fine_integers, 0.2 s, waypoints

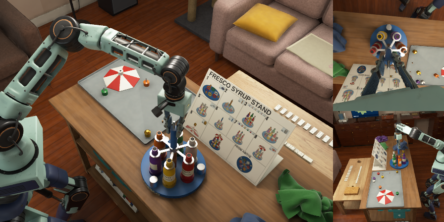R 575 -47 267, 0 -1 -100, -74 67 0, 25. Base. Camera 376 -715 1184, 16 63 -76, 97 -26 -1
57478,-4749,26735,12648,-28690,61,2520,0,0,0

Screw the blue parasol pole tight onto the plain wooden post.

57505,-4653,26535,5341,-30957,120,0,1,-2,0
